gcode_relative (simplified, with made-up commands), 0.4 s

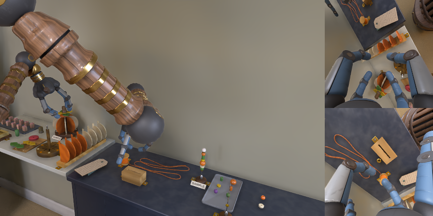R 643 -150 129, 0 0 -100, -15 99 0, 31, tips 0 -25 163, 144 0 160, 0 25 163, -144 0 160. L 555 243 266, 36 -28 -89, -91 -33 -26, 69, tips 0 44 179, 45 0 179, 0 -45 179, -45 0 179. Base. Camera -229 -818 746, 80 49 -35, 53 -85 3

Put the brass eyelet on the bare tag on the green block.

T1 G91 G1 X0.0 Y0.0 Z-7.8 A0.0 B0.0 C0.0 S30.8
T2 G91 G1 X8.7 Y2.4 Z2.3 A0.5 B0.8 C-5.1 S69.8
